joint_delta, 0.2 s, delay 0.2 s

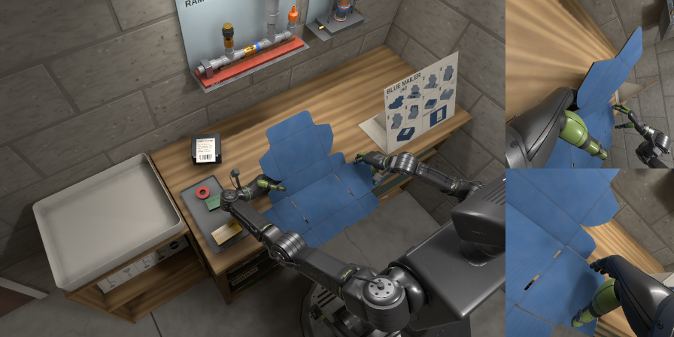R joints 13 37 -28 124 17 -83 40, 432 -209 815, 1 -1 -100, 100 0 1, 96, tips 15 -11 123, 21 105 124, 4 106 126, -13 107 122, -27 101 104. L joints 52 12 -1 25 79 -96 14, 554 127 872, -52 -85 4, -70 46 55, 96, tips 15 12 123, 21 -106 124, 4 -106 125, -13 -107 122, -28 -104 102. Torso joints 407. Base. Camera 98 551 1990, 43 -28 -86, -53 -85 0

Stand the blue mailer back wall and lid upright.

R459529522467510573487499t500499500i500501500m500501500r500500500l500503498 L502500500496500501498500t500500500i500500500m500500500 B500500500
